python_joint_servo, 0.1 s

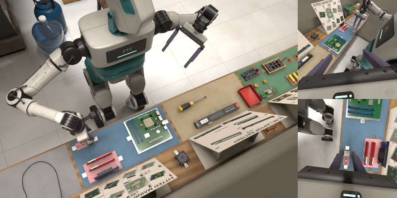R joints 33 69 -25 121 -92 99 -44, 365 -304 112, 1 21 -98, 100 -7 -1, 37. L joints -5 70 56 139 -45 92 11, 248 218 330, 22 -70 -68, -77 -55 32, 128. Torso joints 348. Base. Camera 770 -302 1335, -34 27 -90, 46 89 9
right.servo_j([0.573, 1.199, -0.432, 2.115, -1.600, 1.734, -0.768])
right.gripper.move(0.037)
left.servo_j([-0.093, 1.220, 0.985, 2.425, -0.787, 1.612, 0.194])
left.gripper.move(0.128)
torso.move(0.348)
base.move(0.000, 0.000, 0.000)

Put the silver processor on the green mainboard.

right.servo_j([0.577, 1.147, -0.548, 2.133, -1.794, 1.768, -0.775])
